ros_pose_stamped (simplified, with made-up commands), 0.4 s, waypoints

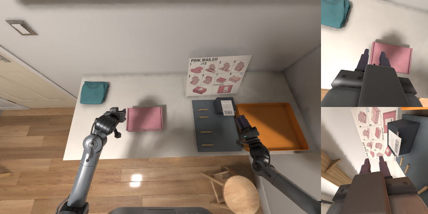R 429 -487 177, 97 22 -9, -9 -1 -100, 28. L 454 229 231, 57 1 -82, 3 -100 0, 34. Base. Head 0 69. Camera 216 0 913, 36 0 -93, 0 -100 0
right_pose: {position: {x: 0.4294, y: -0.4874, z: 0.1771}, orientation: {x: -0.573, y: 0.463, z: -0.418, w: 0.532}}
right_gripper: {position: 0.0284}
left_pose: {position: {x: 0.4538, y: 0.2294, z: 0.2313}, orientation: {x: -0.954, y: -0.014, z: -0.300, w: 0.003}}
left_gripper: {position: 0.0340}
base: {forward: 0.0000, left: 0.0000, turn_left: 0.000}
head: {pan: 0.001, tilt: 1.199}

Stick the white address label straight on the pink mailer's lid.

right_pose: {position: {x: 0.4354, y: -0.4859, z: 0.0896}, orientation: {x: -0.573, y: 0.463, z: -0.418, w: 0.532}}
left_pose: {position: {x: 0.4537, y: 0.2297, z: 0.1449}, orientation: {x: -0.954, y: -0.014, z: -0.300, w: 0.003}}
